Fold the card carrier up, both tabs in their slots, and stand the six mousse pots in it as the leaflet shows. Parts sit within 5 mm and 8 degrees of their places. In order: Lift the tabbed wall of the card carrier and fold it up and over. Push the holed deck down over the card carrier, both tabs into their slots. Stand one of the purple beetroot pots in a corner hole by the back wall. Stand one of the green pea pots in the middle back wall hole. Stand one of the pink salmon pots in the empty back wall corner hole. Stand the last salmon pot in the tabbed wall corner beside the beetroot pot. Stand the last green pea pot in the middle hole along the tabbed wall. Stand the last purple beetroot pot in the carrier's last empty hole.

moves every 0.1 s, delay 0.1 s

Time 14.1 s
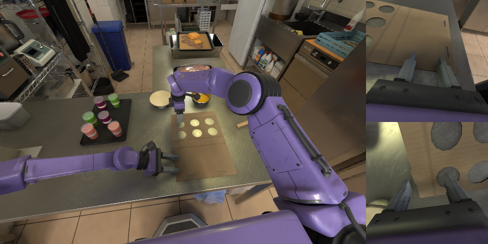C551 R496640375500600500513500401070e540551312 L496640308588546510511500401045e380579268 E490551

hold
hold
hold
hold
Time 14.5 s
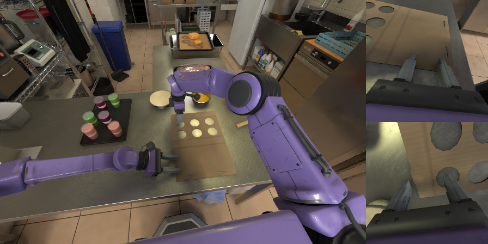C551 R496641375500600500513500401070e540551312 L496640307588546510511500401045e380579268 E490551

hold
R499501503
hold
hold
hold
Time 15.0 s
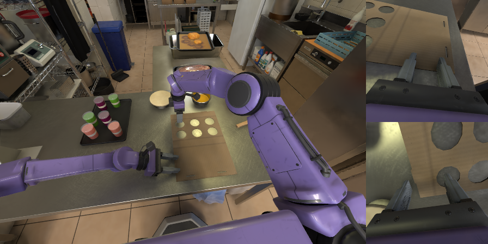C551 R496640375500600500513500401070e540551312 L496640307588546510511500401045e380580268 E490551

hold
R500505502499500500500 L500510502
R500508502498500499500 L500511502
R500511502
R500510501498501499500
R501508496
